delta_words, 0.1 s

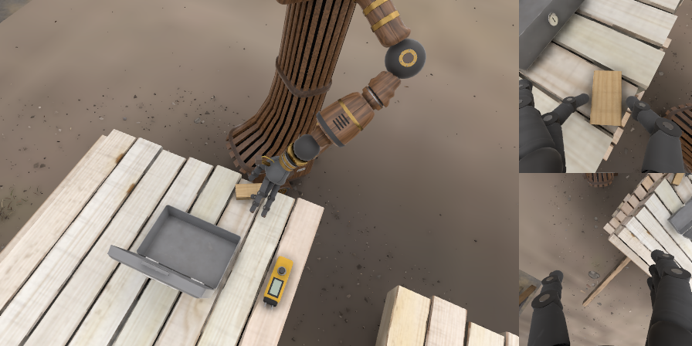R -416 380 951, 0 100 0, 39 0 -92, 126, tips 0 -75 145, 23 74 147, 0 74 147, -23 74 147. L 70 1006 596, -60 79 -13, -8 10 99, 55, tips 0 41 145, 23 -100 131, 0 -32 146, -23 -101 130. Camera 1853, 7 84 54, 100 -9 0

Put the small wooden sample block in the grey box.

R left 1 L left 5 down 13 near 1 tipaway 0 open 12t500503500i500498498m500491501r500498498
